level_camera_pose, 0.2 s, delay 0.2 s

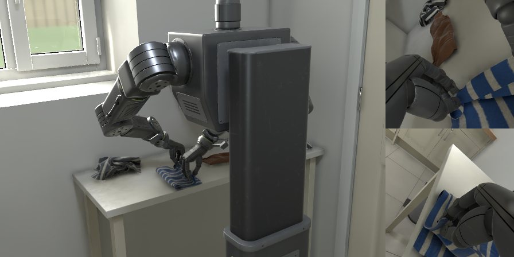R -21 591 1382, -7 100 -3, -92 -7 -38, 0, tips 13 38 103, 20 49 106, 3 48 106, -10 42 103, -24 43 92. L -74 591 1505, 8 99 6, -80 10 -59, 0, tips 14 -37 102, 19 -50 106, 4 -48 105, -11 -43 102, -23 -45 92. Base. Camera 1420, -1 29 96, 100 3 0
R495648595493600497408493462000t500500500i500500500m500500500r500500500l500500500 L481648626508599506420510441000t500500500i500500500m500500500r500500500l500500500 B500500500

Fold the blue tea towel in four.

R495647595493600497408493462009t499489502i498501499m500502500r500509500l500507500 L482647626508599506420510441009t498509502i499500500m500497501r500493500l500494500
